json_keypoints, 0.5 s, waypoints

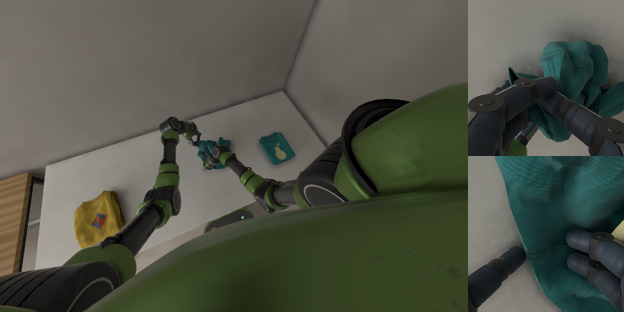R 506 -31 20, 35 4 -94, 38 -92 10, 35, tips 0 -26 146, 12 26 147, -12 26 147. L 611 -7 154, -12 -12 -99, 58 -82 3, 0, tips 0 3 144, 12 1 145, -12 -5 148. Base. Camera 90 -24 964, 39 -17 -90, -39 -92 0
{"right": {"points": [464.3, -35.1, 132.7, 496.1, -5.1, 17.6, 516.9, -56.0, 23.4], "thumb": [0.0, -26.4, 145.5], "index": [11.5, 26.0, 146.5], "middle": [-11.5, 25.8, 146.5]}, "left": {"points": [625.8, 7.1, 271.9, 617.0, -15.4, 153.9, 605.4, 0.9, 153.4], "thumb": [0.0, 3.0, 144.4], "index": [11.5, 1.0, 145.3], "middle": [-11.5, -4.6, 147.9]}, "base": [0.0, 0.0, 0.000]}

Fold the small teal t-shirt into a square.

{"right": {"points": [467.3, -42.0, 131.5, 502.4, -20.3, 17.3, 516.7, -55.3, 21.3], "thumb": [0.0, -17.4, 145.4], "index": [11.5, 16.6, 146.5], "middle": [-11.5, 16.5, 146.5]}, "left": {"points": [626.1, 7.2, 271.9, 617.2, -15.4, 153.9, 605.7, 1.0, 153.4], "thumb": [0.0, -21.2, 129.3], "index": [11.5, 18.1, 135.5], "middle": [-11.5, 18.8, 134.1]}, "base": [0.0, -0.1, 0.000]}
